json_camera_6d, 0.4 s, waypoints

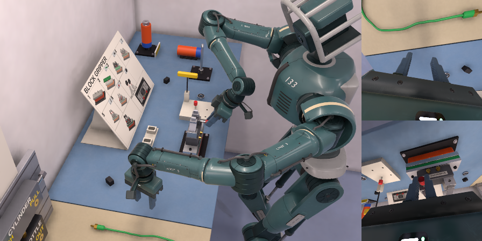R 107 3 1525, -50 57 66, -21 66 -72, 15. L -113 254 1307, -1 74 67, -84 -37 40, 46. Base. Camera 1161, 2 -74 -67
{"right": {"position": [0.107, 0.003, 1.525], "rotation": [0.841, 0.499, 0.210, -0.209, 0.657, -0.725], "gripper": 0.015}, "left": {"position": [-0.113, 0.254, 1.307], "rotation": [-0.545, 0.560, -0.624, -0.838, -0.374, 0.398], "gripper": 0.046}, "base": [0.000, 0.000, 0.000]}

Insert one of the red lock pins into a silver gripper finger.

{"right": {"position": [0.087, 0.001, 1.528], "rotation": [0.838, 0.500, 0.221, -0.201, 0.658, -0.725], "gripper": 0.000}, "left": {"position": [-0.113, 0.254, 1.308], "rotation": [-0.545, 0.560, -0.624, -0.838, -0.373, 0.398], "gripper": 0.046}, "base": [0.000, 0.000, 0.000]}
